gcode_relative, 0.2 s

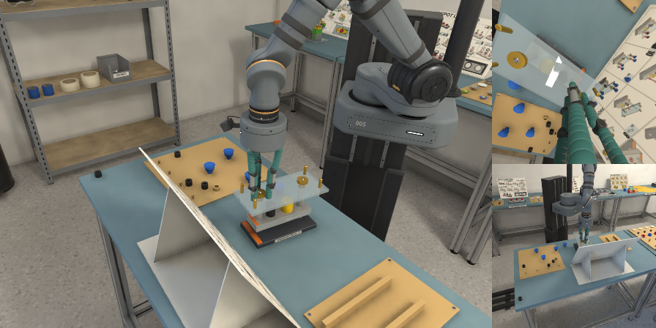R 386 -212 130, 0 0 -100, 78 62 0, 26. Base. Camera 1089 20 678, -79 -30 -54, -37 93 2

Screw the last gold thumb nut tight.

G91 G1 X0.0 Y0.0 Z0.0 A-0.1 B-0.2 C0.0 S20.3
